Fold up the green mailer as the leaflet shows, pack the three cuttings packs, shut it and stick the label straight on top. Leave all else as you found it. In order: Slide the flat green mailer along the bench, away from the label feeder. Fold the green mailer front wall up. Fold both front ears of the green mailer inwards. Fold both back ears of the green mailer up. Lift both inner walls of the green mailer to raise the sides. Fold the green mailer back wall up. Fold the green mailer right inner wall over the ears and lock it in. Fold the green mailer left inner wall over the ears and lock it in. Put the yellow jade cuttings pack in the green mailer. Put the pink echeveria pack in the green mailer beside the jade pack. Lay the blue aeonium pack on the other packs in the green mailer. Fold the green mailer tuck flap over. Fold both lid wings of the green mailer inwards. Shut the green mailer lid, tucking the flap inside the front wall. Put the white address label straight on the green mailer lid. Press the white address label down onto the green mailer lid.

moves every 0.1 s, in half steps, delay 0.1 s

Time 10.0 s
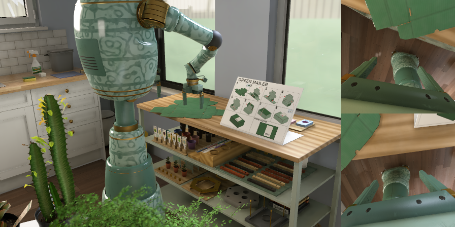C519 R527647700500600501573501431110e549550645 L466643747499600500573501431110e412594700

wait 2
R494498500500502503500
R489496500501506507500
R483494500503510511500e504494496
R479492501503516514500e506490500
R475488503503520517500e509490494
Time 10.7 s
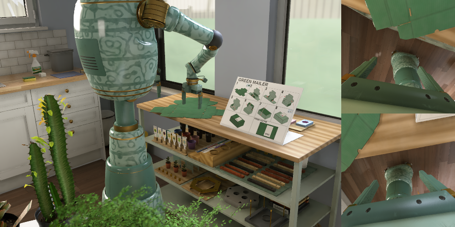C519 R525646700493600502568506427110e549550644 L466643747499600500573501431110e412594701

R467484504504524521500e510490490
R465478507504530527500e511486489
R460472508505536531500e513484487
R457466514505540534500e514484486
R459458518503544537500e513484485
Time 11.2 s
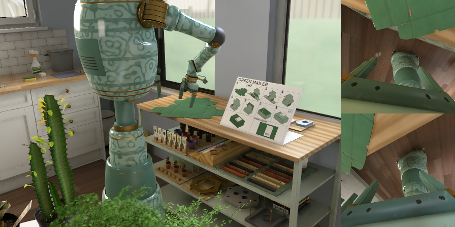C519 R515640702471595511542522412110e552547642 L466643747499600500573501431110e412594700

R460452522501550541500e514482483
R467444529500556542500e514480483
R473438532500560545500e516480479
R483434537498566547500e516480476
R494432540495570547500e514480475
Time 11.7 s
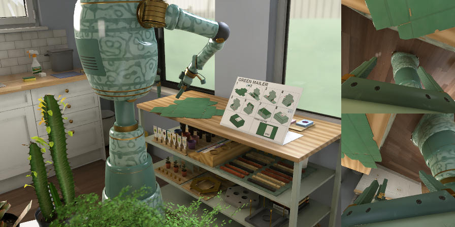C519 R506626710447579532482527405110e556541638 L466643747499600500573501431110e412594700

R508430542493572549500e514478475
R522432543491576551500e514478472
R538436538488580551500e513480470
R552442533485582551500e513478468
R563452525483584551500
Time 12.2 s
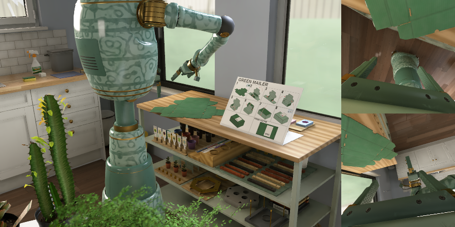C519 R512607721451559565418494443110e560534631 L466643747499600500573501431110e412594700

R572464513481586552500
R578476499480586551500e509484466
R581488485476584549500e509480466
R578498468473582546500e507476470
R571506455471582545500e506480469
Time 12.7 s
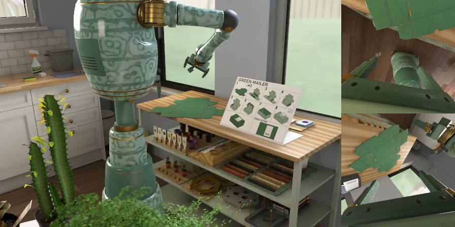C519 R533600721484558580418447522110e563528623 L466643747499600500573501431110e412594701

R564514443471580542500
R553520431470576538500
R540522421469572537500
R528522414467568535500
R513520411467562532500
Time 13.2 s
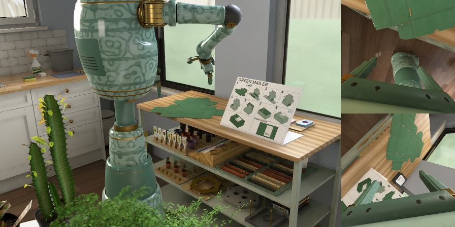C519 R548605703511579561480442579110e565523614 L466643747499600500573501431110e412594701

R502518411466558528500e502486476
R494514411466552525500
R487510415467546524500
R481504421470542521500
R477502428473536518500e499492484
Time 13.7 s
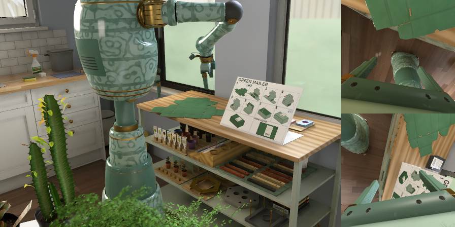C519 R548609679511596527535471589110e565519608 L466643747499600500573501431110e412594701

R476498439474530517500e499498487
R478496446477526514500
R479496456482520513500
R482496465486514508500
R485496473489510506500
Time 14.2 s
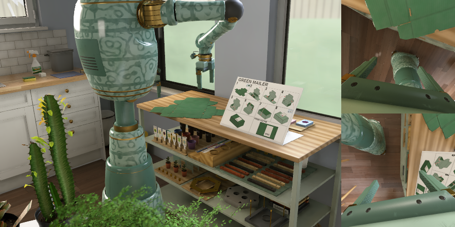C519 R542608664502600505559495581110e565517603 L466643747499600500573501431110e412594700

R490498482493508504500
R494498491
R499498499497500500500
hold
R500500500500500500500
